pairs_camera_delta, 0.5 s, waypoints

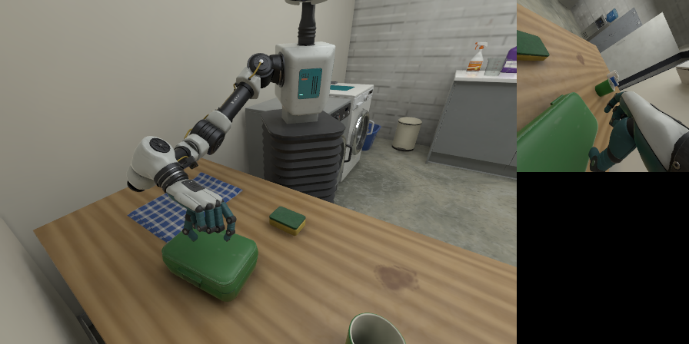R -99 144 496, 16 98 9, 91 -11 -40, 49, tips 15 0 115, 15 84 116, 6 43 74, -10 40 66, -22 39 60. Camera 486, -4 -87 -48

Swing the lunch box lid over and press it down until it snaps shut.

position x=+7 y=-68 z=+17 rotation rx=+0.1 ry=+0.1 rz=-0.3 grip=-9 thumb thumb_x=+1 thumb_y=+9 thumb_z=+0 index index_x=+0 index_y=+0 index_z=+0 middle middle_x=+0 middle_y=+0 middle_z=+0 ring ring_x=+0 ring_y=+0 ring_z=+0 little little_x=+0 little_y=+0 little_z=-1
